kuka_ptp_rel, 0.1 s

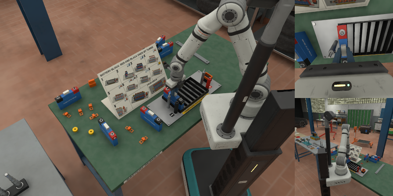R joints -64 26 131 0 23 28, 231 349 119, 0 0 -100, 59 -81 0, 16. Torso joints 593. Base. Camera -640 568 1117, 65 -5 -76, -8 -100 -1

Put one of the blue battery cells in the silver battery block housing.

PTP_REL {A1 0.00, A2 -0.06, A3 0.07, A4 0.00, A5 -0.03, A6 -0.01}
GRIP(30.8)
